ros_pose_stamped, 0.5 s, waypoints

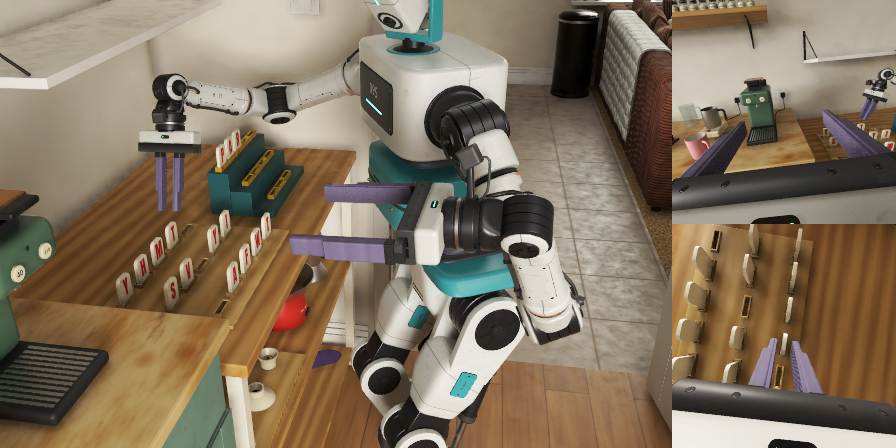R 560 -217 110, 15 33 -93, 90 -44 -1, 24. L 363 453 366, 85 -52 -7, -52 -85 5, 128. Base. Camera 529 1238 760, -21 -87 -45, -97 25 -3
right_pose: {position: {x: 0.5600, y: -0.2174, z: 0.1100}, orientation: {x: -0.834, y: -0.520, z: -0.153, w: 0.102}}
right_gripper: {position: 0.0238}
left_pose: {position: {x: 0.3635, y: 0.4526, z: 0.3655}, orientation: {x: 0.709, y: -0.180, z: 0.651, w: 0.202}}
left_gripper: {position: 0.1280}
base: {forward: 0.0000, left: 0.0000, turn_left: 0.000}

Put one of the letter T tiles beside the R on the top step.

right_pose: {position: {x: 0.5653, y: -0.2099, z: 0.0937}, orientation: {x: -0.833, y: -0.520, z: -0.158, w: 0.102}}
left_pose: {position: {x: 0.3632, y: 0.4523, z: 0.3657}, orientation: {x: 0.709, y: -0.180, z: 0.651, w: 0.202}}
